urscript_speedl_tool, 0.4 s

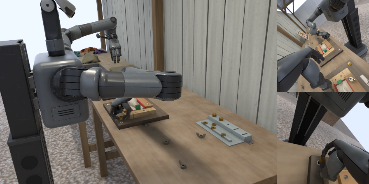R -116 503 1079, 0 100 0, -99 0 13, 6, tips 17 29 108, 25 59 109, 6 45 63, -14 43 56. L -173 300 1561, 1 100 0, -36 0 93, 71, tips 16 -3 123, 27 -90 125, 6 -90 125, -13 -40 66. Base. Camera 542, -2 32 95, 100 6 0

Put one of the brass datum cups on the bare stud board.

speedl(in_tool([-0.003, -0.002, 0.009, 0.00, 0.00, 0.00]), a=5) # right
rq_move(255) # right
set_thumb([0.000, 0.000, 0.000]) # right
set_index([0.000, 0.000, 0.000]) # right
set_middle([0.000, 0.000, 0.000]) # right
set_ring([0.000, 0.000, 0.000]) # right
speedl(in_tool([0.000, 0.000, 0.000, 0.00, 0.00, 0.00]), a=5) # left
rq_move(66) # left
set_thumb([0.000, 0.000, 0.000]) # left
set_index([0.000, 0.000, 0.000]) # left
set_middle([0.000, 0.000, 0.000]) # left
set_ring([0.000, 0.000, 0.000]) # left
set_base([0.000, 0.000, 0.000])
